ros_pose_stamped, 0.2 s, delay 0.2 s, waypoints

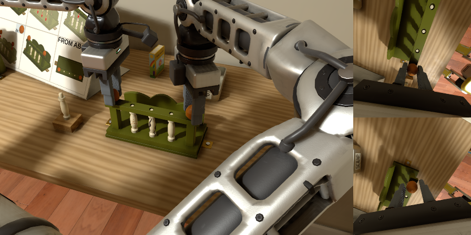R 449 -121 110, 0 0 -100, -69 -72 0, 37. L 414 52 110, 0 0 -100, -97 -25 0, 26. Base. Camera 24 -313 471, 68 37 -63, 49 -87 2
right_pose: {position: {x: 0.4493, y: -0.1209, z: 0.1096}, orientation: {x: -0.929, y: 0.371, z: 0.000, w: 0.000}}
right_gripper: {position: 0.0369}
left_pose: {position: {x: 0.4144, y: 0.0516, z: 0.1096}, orientation: {x: -0.792, y: 0.611, z: 0.000, w: 0.001}}
left_gripper: {position: 0.0255}
base: {forward: 0.0000, left: 0.0000, turn_left: 0.000}

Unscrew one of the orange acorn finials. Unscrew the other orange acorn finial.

right_pose: {position: {x: 0.4488, y: -0.1208, z: 0.1099}, orientation: {x: -0.811, y: 0.585, z: 0.000, w: 0.000}}
right_gripper: {position: 0.0000}
left_pose: {position: {x: 0.4135, y: 0.0507, z: 0.1088}, orientation: {x: -0.985, y: 0.173, z: -0.001, w: 0.001}}
left_gripper: {position: 0.0000}
base: {forward: -0.0007, left: 0.0000, turn_left: 0.000}
